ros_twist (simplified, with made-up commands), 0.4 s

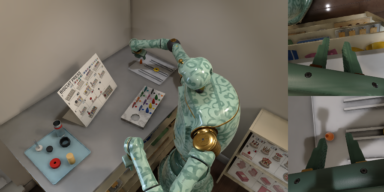R 334 -731 87, -27 -42 -87, -85 52 2, 36. L 394 223 105, 0 0 -100, 90 44 0, 26. Base. Camera 383 761 1215, -3 -68 -73, -100 3 2

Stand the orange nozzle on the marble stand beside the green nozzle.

right_twist: {linear: {x: 0.014, y: -0.047, z: -0.002}, angular: {x: 0.00, y: 0.00, z: 0.20}}
right_gripper: {position: 0.036}
left_twist: {linear: {x: 0.000, y: 0.000, z: 0.000}, angular: {x: 0.00, y: 0.00, z: 0.00}}
left_gripper: {position: 0.026}
cmd_vel: {linear: {x: 0.000, y: 0.000}, angular: {z: 0.000}}
